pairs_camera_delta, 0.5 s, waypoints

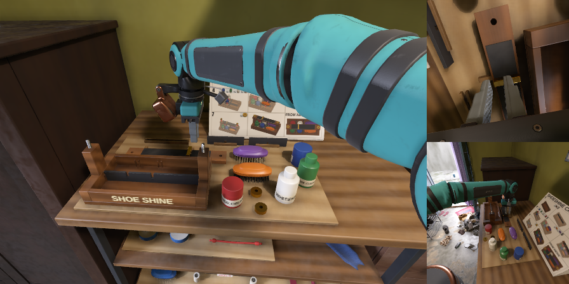R -56 -19 663, 1 83 55, -8 55 -83, 18. Camera 1245, -1 -83 -55

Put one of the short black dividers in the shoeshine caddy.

position x=+78 y=-34 z=+69 rotation rx=+0.2 ry=+0.2 rz=-0.2
